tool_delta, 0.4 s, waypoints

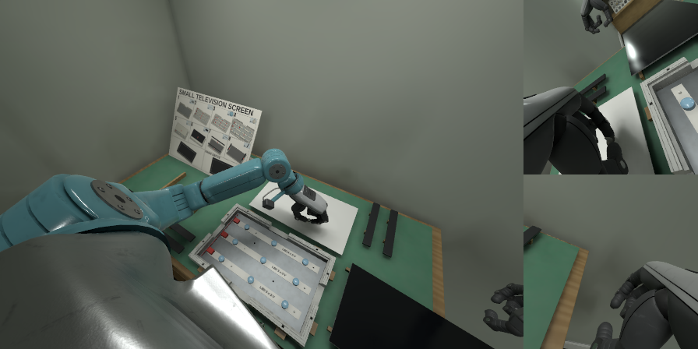R 475 475 98, -11 97 22, 79 -5 61, 13, tips 18 28 106, 17 67 107, 6 44 75. L 141 494 317, 5 100 0, -97 5 24, 1, tips 18 -34 106, 19 -57 107, 7 -44 64. Base. Head 45 43. Camera 554, 0 69 73, 100 0 0

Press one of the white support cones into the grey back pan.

R500500500500500500501t501500500i500500500m500500500 L605544499500502517499t501496498i501504497m500500499 B500500500
